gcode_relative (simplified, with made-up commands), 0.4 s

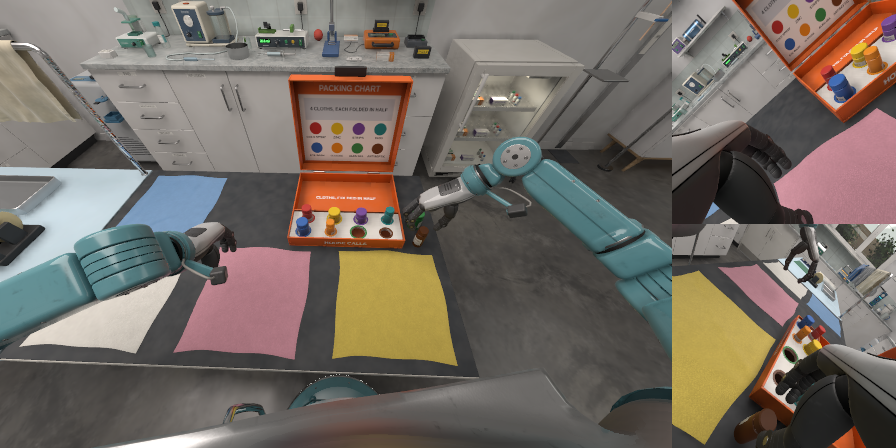R 460 -276 85, 0 0 -100, 24 97 0, 44, tips 15 17 124, 22 76 125, 4 77 125. L 416 188 103, 1 0 -100, -100 7 -1, 50, tips 15 -14 124, 21 -79 125, 4 -79 125. Base. Head -8 52. Camera 155 -10 525, 61 -9 -79, -14 -99 0

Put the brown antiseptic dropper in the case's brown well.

T1 G91 G1 X-0.1 Y-1.2 Z-18.2 A0.0 B0.0 C0.0 S42.3
T1 M100 (thumb) -0.1 1.3 0.0
T2 G91 G1 X0.0 Y0.0 Z0.0 A0.0 B0.0 C0.0 S49.8
